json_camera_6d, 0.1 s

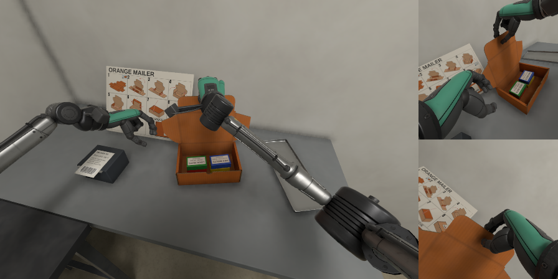R -16 -134 608, -5 14 99, -7 -99 13, 10, tips 15 33 125, 24 56 126, 6 59 125, -10 41 66, -21 39 59. L -196 -7 581, 39 66 64, -41 75 -52, 32, tips 15 -23 125, 24 -70 125, 6 -71 125, -10 -40 66, -22 -39 59. Base. Head -2 40. Camera 1423, 0 -75 -67
{"right": {"position": [-0.016, -0.134, 0.608], "rotation": [-0.997, 0.059, -0.057, -0.066, -0.989, 0.132], "gripper": 0.010, "thumb": [0.015, 0.033, 0.125], "index": [0.024, 0.056, 0.126], "middle": [0.006, 0.059, 0.125], "ring": [-0.010, 0.041, 0.066], "little": [-0.021, 0.039, 0.059]}, "left": {"position": [-0.196, -0.007, 0.581], "rotation": [0.823, 0.061, -0.564, -0.412, 0.749, -0.519], "gripper": 0.032, "thumb": [0.015, -0.023, 0.125], "index": [0.024, -0.070, 0.125], "middle": [0.006, -0.071, 0.125], "ring": [-0.010, -0.040, 0.066], "little": [-0.022, -0.039, 0.059]}, "base": [0.000, 0.000, 0.000], "head": [-0.042, 0.700]}

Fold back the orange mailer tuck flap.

{"right": {"position": [-0.016, -0.133, 0.610], "rotation": [-0.997, 0.061, -0.055, -0.066, -0.992, 0.106], "gripper": 0.006, "thumb": [0.015, 0.033, 0.124], "index": [0.024, 0.055, 0.125], "middle": [0.006, 0.054, 0.125], "ring": [-0.010, 0.041, 0.065], "little": [-0.022, 0.039, 0.059]}, "left": {"position": [-0.196, -0.007, 0.581], "rotation": [0.823, 0.062, -0.564, -0.412, 0.749, -0.519], "gripper": 0.032, "thumb": [0.015, -0.023, 0.125], "index": [0.024, -0.070, 0.125], "middle": [0.006, -0.071, 0.125], "ring": [-0.010, -0.040, 0.066], "little": [-0.021, -0.039, 0.059]}, "base": [0.000, 0.000, 0.000], "head": [-0.043, 0.701]}
